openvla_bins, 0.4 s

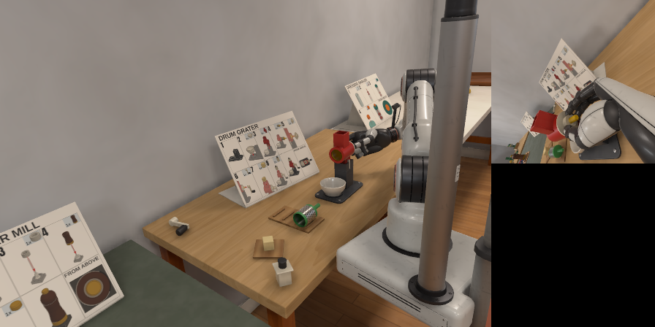R 413 -68 1383, -69 35 -64, -66 6 75, 20, tips 21 45 176, 34 87 178, 9 87 177, -14 61 79, -31 59 72. Base. Camera 1480, -11 -92 -37

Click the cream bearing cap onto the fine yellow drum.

133 124 132 128 128 128 10 128 128 128 128 128 128 128 128 128 128 128 128 128 128 128 128 128 128
